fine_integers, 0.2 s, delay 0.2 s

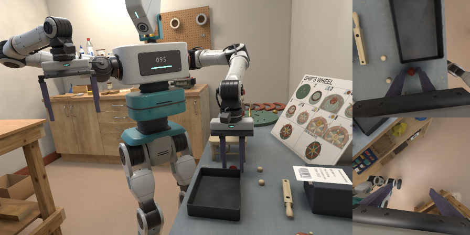R 284 -389 246, 0 0 -100, 0 -100 0, 128. L 554 29 21, 0 0 -100, -71 -71 0, 43. Base. Camera 1086 -444 392, -86 45 -25, 48 87 -9
28429,-38893,24607,31411,9,10,12800,55418,2941,2076,29004,-12052,28,4343,0,0,0

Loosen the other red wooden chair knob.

28427,-38893,24606,31411,9,9,12800,55406,3033,8148,29007,-12045,27,4344,-16,-5,0
